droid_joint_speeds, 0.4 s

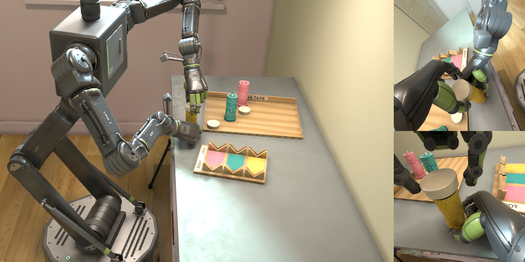R joints 44 29 -91 113 -2 -46 119, 364 90 13, -6 71 -70, 100 8 -1, 29, tips 16 17 124, 17 77 125, 6 45 63, -10 43 56, -22 42 51. L joints 108 49 -125 131 63 -32 33, 360 92 129, 0 0 -100, -48 88 0, 62, tips 15 -8 124, 24 -85 125, 7 -85 125, -10 -40 66, -22 -40 59. Torso joints 411. Base. Camera 646 -1458 1081, -14 82 -56, 98 20 5

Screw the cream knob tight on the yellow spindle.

[0.00, 0.00, 0.00, 0.00, 0.01, 0.00, 0.00, 0.86, 0.004, 0.000, 0.000, 0.000, 0.000, 0.000, 0.000, 0.000, 0.000, 0.000, 0.000, 0.000, 0.000, 0.000, 0.000, -0.49, -0.22, 0.51, 0.33, -0.90, -1.45, 2.08, 0.36, 0.000, 0.000, 0.000, 0.000, 0.000, 0.000, 0.000, 0.000, 0.000, 0.000, 0.000, 0.000, 0.000, 0.000, 0.000, -0.002, 0.000, 0.000, 0.000]
